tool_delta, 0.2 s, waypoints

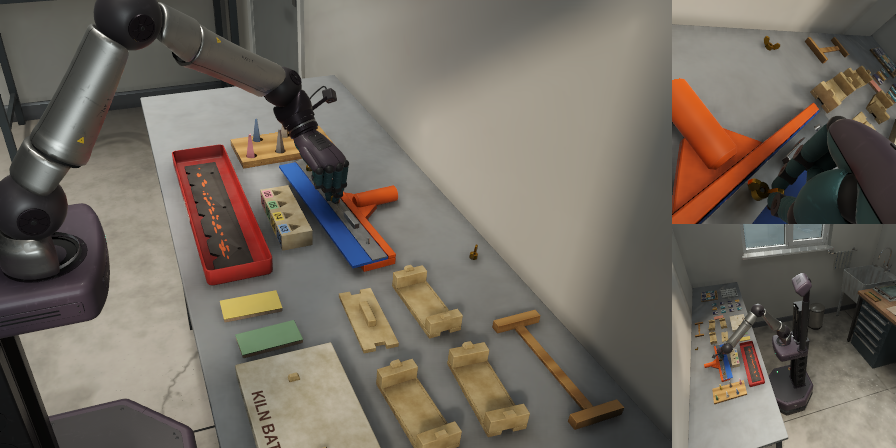R -1 680 1103, 5 100 -7, 70 -9 -71, 0, tips 15 40 124, 16 55 125, 7 45 63, -10 42 56, -22 42 50. Base. Camera 1578, 1 56 83, 100 -1 0

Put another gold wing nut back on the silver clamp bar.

R500498501500499504500t501496500i500503500m500499500r500499501l500500501 B500500500
